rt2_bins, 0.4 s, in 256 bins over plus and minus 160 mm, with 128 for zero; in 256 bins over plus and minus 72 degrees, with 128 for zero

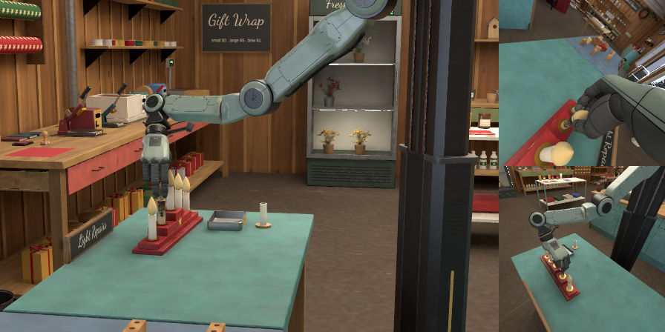R 610 -247 158, 0 0 -100, 16 99 0, 18, tips 21 38 149, 31 74 150, 8 75 149, -14 52 68. Camera 703 1741 567, -17 -97 -17, -98 17 0

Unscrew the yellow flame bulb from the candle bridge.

0 128 128 128 128 128 122 220 128 119 131 129 134 129 128 132 129 128 128 128
